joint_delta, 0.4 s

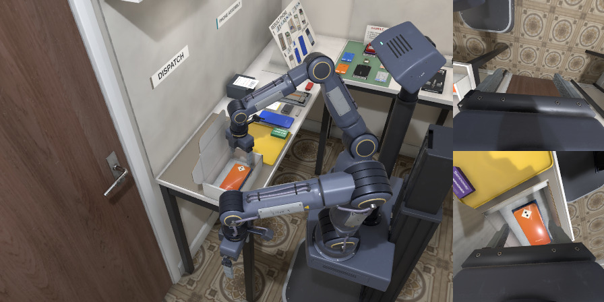R joints -25 38 2 85 -21 68 -30, 483 -39 101, 0 0 -100, -91 40 0, 84. L joints 25 -7 -1 100 -18 78 -23, 305 422 195, 0 0 -100, 0 100 0, 110. Torso joints 412. Base. Camera 60 906 1137, 33 -64 -70, -92 -39 -7

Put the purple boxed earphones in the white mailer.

R563410449545515506546482 B500500500
